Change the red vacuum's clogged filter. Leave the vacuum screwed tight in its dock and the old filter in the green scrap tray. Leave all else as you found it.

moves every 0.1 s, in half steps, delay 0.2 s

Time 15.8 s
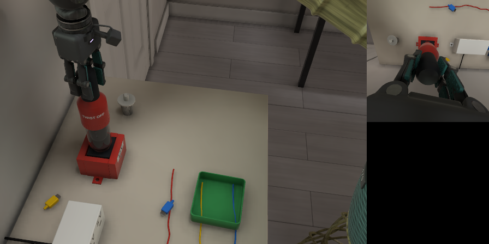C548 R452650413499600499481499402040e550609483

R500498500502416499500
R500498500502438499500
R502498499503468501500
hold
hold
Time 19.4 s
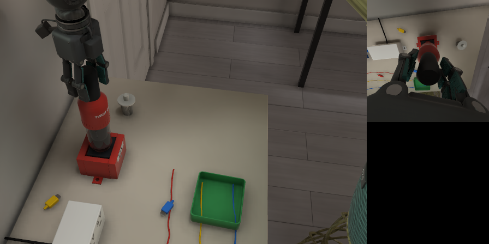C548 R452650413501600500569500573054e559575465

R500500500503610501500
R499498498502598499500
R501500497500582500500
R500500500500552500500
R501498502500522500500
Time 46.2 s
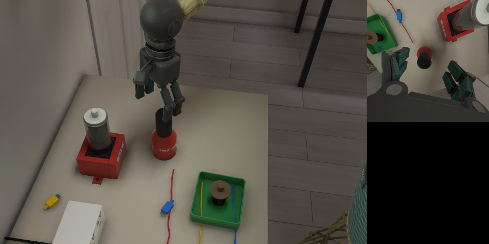C548 R491674422497600499430499572088e581582498

R505502502
hold
hold
R502512499500502500493
R504526500500500500481
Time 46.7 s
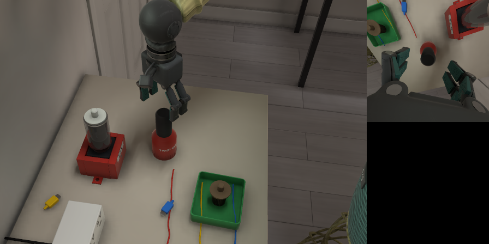C548 R492675423500600500428500569088e580582498

R504542500500500500500
R503550501500500500473
R503556501
R500554500500500500470
R502540499
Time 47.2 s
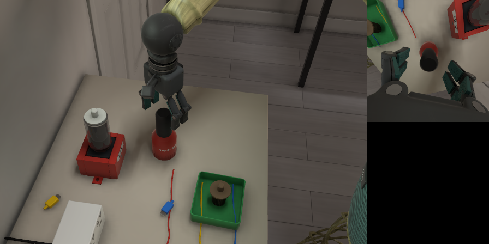C548 R493686423500600500428500569088e578586499

R501526497
R500512500
R500504500
hold
R500498500500500500460
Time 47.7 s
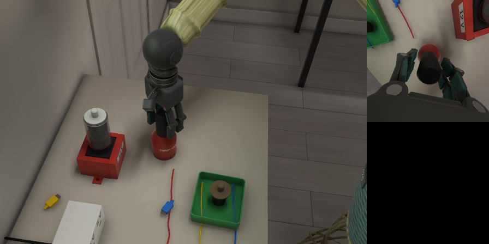C548 R493692423500600500428500569058e576589499

R500498500500500500460
R499500498500500500460
R499500498500500500460
R499498498500500500490
R500484500500500500490
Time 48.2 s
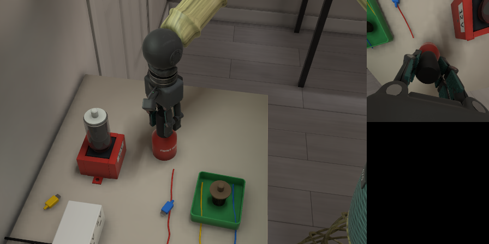C548 R493692423500600500428500569040e575589499

R500464500500498500490
R495434498501492502500
R487414494501484502500
R480412493500474500500
R472420494500466500500
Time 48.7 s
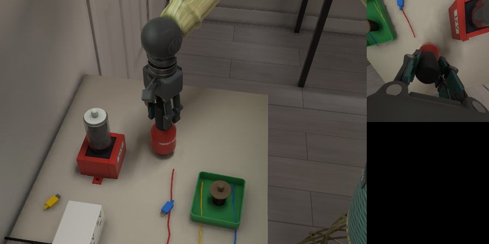C548 R492680423500600500424500565040e578585498

R469426493500462500500
R469424493500462500500
R471424492500462500500
R471424492498462501500
R469428493498464501500
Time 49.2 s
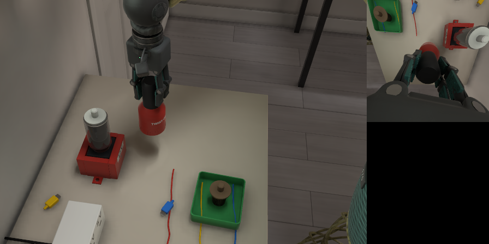C548 R484659421500600500407500536040e577582495

R467430492500464500500
R461436489500462500500
R457442489501462502500
R453450489501462502500
R448460488500462500500
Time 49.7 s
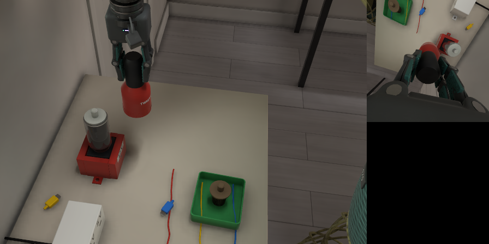C548 R474642419500600500400500501040e572582490

R440474483500462500500
R431488482498464501500
R433494481499466503500
R440500485501470502500
R460506490501480502500
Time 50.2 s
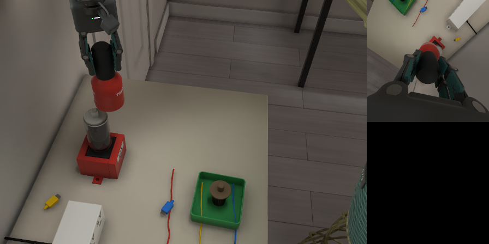C548 R458636415501600500406500467040e560586479

R478512494501490502500
R491508499501496502500
hold
R501498497
R501498497
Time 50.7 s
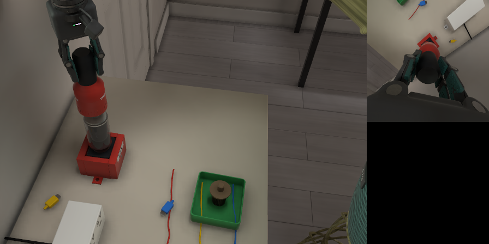C548 R452638413500600500410500457040e556589475

R500500500
R501512504
R504528505
R503542503
R503546501
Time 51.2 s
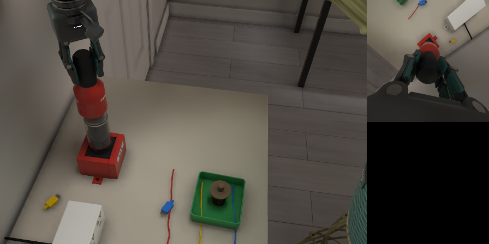C548 R452641414500600501409500457040e556590476

R501538497
R502524499499504498500
R502510499500530500500
R500502500500562500500
R499502498500588500500
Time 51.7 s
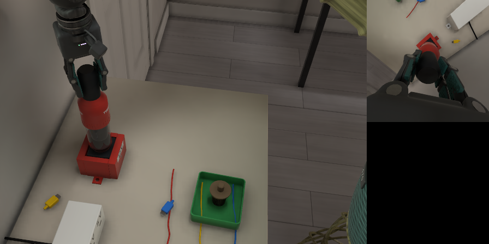C548 R452649414500600500406500466040e555593478

R499502498500602500500e510464481
R501502497502606499500
R502502499502608499500
R500502500502608499500
R500502500504608499500
